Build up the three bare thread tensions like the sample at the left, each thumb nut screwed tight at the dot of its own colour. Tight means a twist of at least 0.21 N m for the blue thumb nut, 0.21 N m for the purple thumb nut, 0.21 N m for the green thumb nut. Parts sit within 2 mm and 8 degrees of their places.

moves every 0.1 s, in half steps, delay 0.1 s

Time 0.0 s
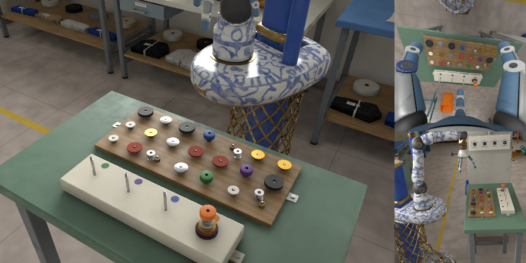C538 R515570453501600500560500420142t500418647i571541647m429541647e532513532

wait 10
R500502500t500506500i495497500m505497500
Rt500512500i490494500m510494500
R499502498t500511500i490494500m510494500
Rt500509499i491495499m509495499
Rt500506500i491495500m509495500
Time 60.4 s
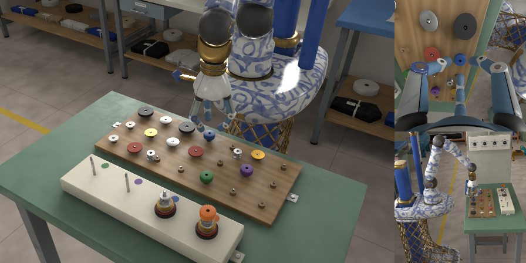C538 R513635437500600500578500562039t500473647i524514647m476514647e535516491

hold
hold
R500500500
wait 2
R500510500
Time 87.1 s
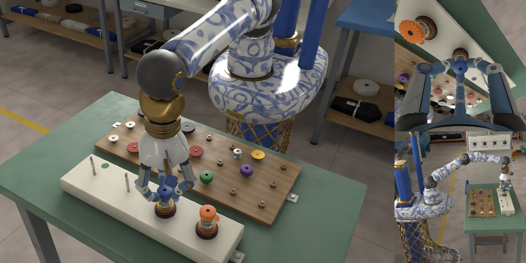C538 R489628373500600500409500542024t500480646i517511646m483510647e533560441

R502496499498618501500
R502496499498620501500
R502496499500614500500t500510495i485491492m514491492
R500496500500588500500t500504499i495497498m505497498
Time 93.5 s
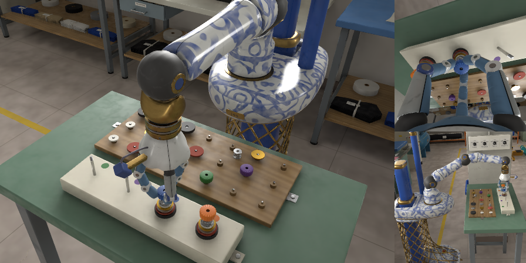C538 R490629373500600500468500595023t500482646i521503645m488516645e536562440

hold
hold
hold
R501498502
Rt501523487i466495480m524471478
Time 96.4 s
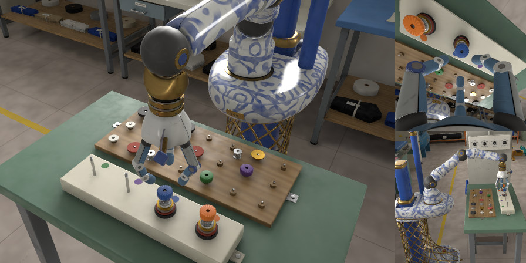C538 R491621381500600500411500545052t500466647i529517647m470517647e539549446

R512506605502410499500
R514510604504410498500e513434569
R514514604504412500500
R514516604503412501500
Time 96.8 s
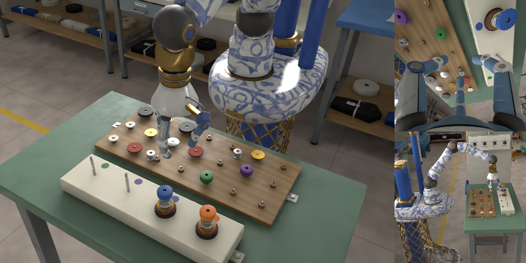C538 R493622404500600499402500478053t500465647i530517647m470518647e543532462

R512516605502410499500
R511518603504410498500
R512522600504412498500
R511526594504412498500
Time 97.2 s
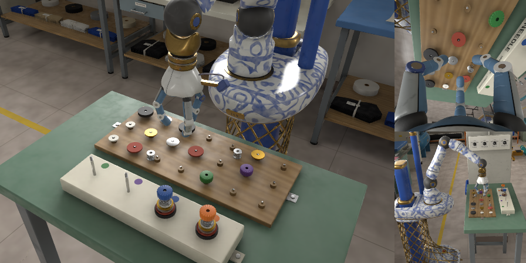C538 R496626426500600499438499422053t500465647i530517647m470518647e541520479

R510532582503410501500
R507534561503420501500
R503528534502440499500
R502520513502464499500
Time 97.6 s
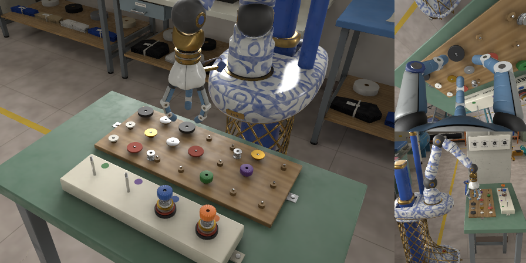C538 R498632444499600500498500400053t500465647i530517647m470518647e538516490

R502510504502484499500
R501502502
hold
hold
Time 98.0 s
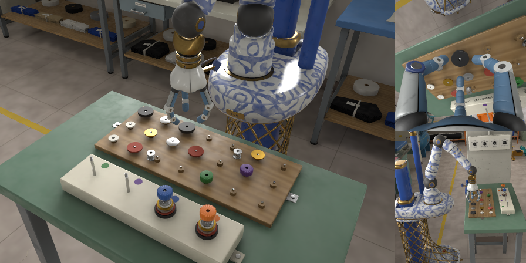C538 R498635446500600500515500401053t500465647i530517647m470518647e537516490

hold
R500508500
R499516498
R499520498
R500520500
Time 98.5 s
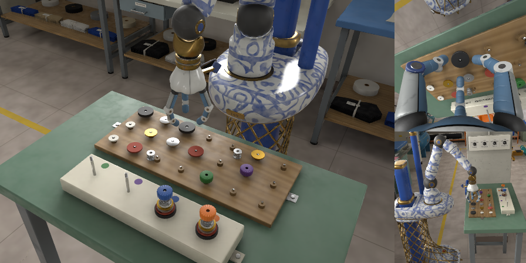C538 R498637445500600500515500401053t500465647i530517647m470518647e537517488

R500518500
R500514500t500503500i498499500m503498500
R500510500t500505499i495497499m505497499
R500506500t500502500i498499500m502499500
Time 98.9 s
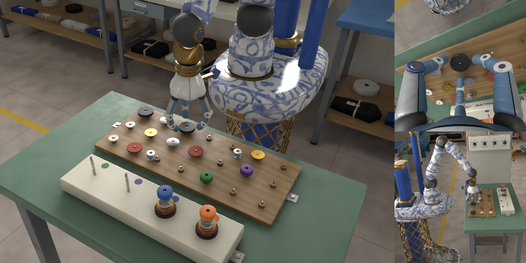C538 R498641445500600501515501401052t500466647i529517647m470517647e536518485

hold
hold
Rt500503500i498499500m502498500
Rt500506500i496497500m505497500
hold
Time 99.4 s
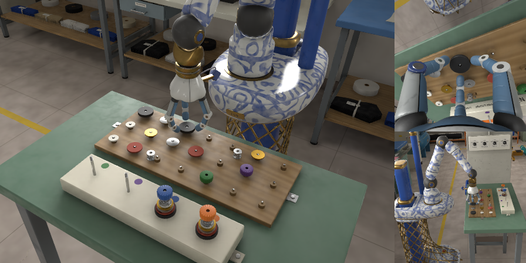C538 R498642445500600500515500401046t500469647i527516647m473516647e536519484

Rt500505500i496497500m505497500
Rt500505500i496498500m505497500
Rt500505500i496498500m505497500
Rt500506500i499500500m501500500
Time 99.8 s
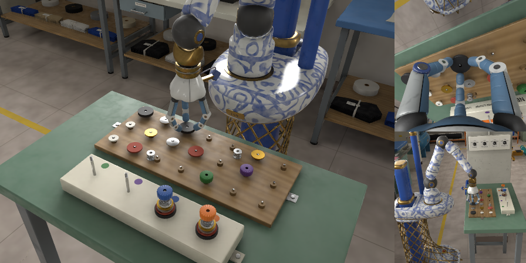C538 R498642445500600500515500401034t500476647i522512647m478512647e536519484

Rt500506500
Rt500503500i501501500
Rt500505497i492495497m509495497
Rt500511494i485491493m516490492
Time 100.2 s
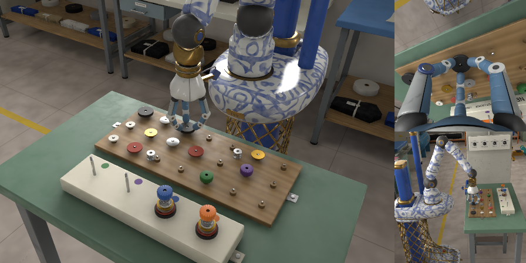C538 R498641446500600500515500401029t500481647i521512647m480512647e536518485

Rt500515492i480488490m521487489
hold
hold
R500488500
R498474496
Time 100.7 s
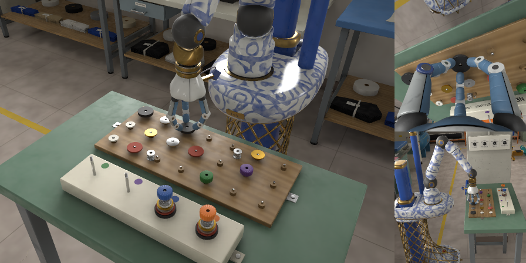C538 R498641445500600500515500401028t500480647i520512647m480511647e536518485

R491454480
R482440462
R472444440e505506482
R463454427e497518457
